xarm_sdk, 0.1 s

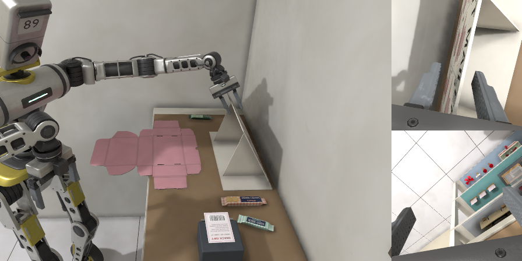R 355 -192 194, 0 0 -100, 0 100 0, 110. L 664 431 251, 58 -7 -81, -75 -43 -50, 40. Base. Camera 942 -632 808, -32 79 -52, 91 41 6
right.set_servo_cartesian([354.8, -191.7, 194.0, 180.0, 0.0, 180.0])
right.set_gripper_position(850)
left.set_servo_cartesian([663.9, 431.4, 250.7, -148.5, -17.5, -70.9])
left.set_gripper_position(308)
base.move(0.0, 0.0, 0.0)

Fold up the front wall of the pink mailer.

left.set_servo_cartesian([661.5, 431.8, 252.7, -148.5, -17.5, -70.9])
base.move(0.0, 0.1, 0.0)
